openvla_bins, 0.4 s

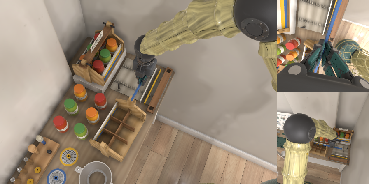R 20 -56 1104, -4 43 90, 89 42 -16, 5. Camera 2003, 4 -43 -90

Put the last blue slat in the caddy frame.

112 199 111 127 129 131 0
